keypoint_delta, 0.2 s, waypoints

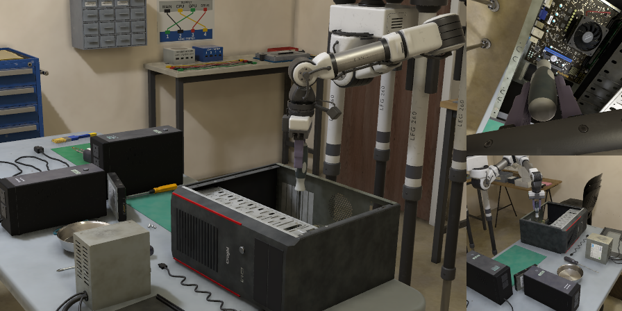R 172 495 1653, 0 100 1, -20 1 -98, 31. Base. Camera 731, 0 28 96, 100 -1 0

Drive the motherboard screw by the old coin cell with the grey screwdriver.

R500505500499500491501500510 B500500500
